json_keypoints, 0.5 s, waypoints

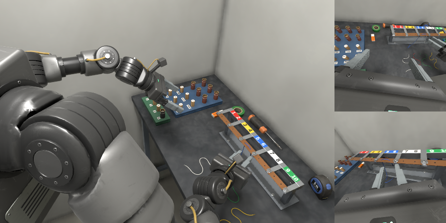R 455 -541 137, 86 -45 -26, -46 -89 0, 27. L 600 -282 218, 28 -72 -63, -93 -36 0, 110. Camera -110 -425 813, 72 18 -67, 25 -97 0
{"right": {"points": [352.4, -487.3, 167.6, 466.1, -520.0, 136.8, 444.4, -561.7, 136.9]}, "left": {"points": [566.4, -195.4, 293.9, 538.8, -305.5, 218.0, 660.3, -259.3, 218.3]}}

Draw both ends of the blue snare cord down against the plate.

{"right": {"points": [371.5, -476.2, 136.9, 478.7, -530.6, 116.4, 452.7, -564.9, 116.7]}, "left": {"points": [566.3, -195.7, 293.9, 538.7, -305.7, 218.0, 660.2, -259.6, 218.3]}}
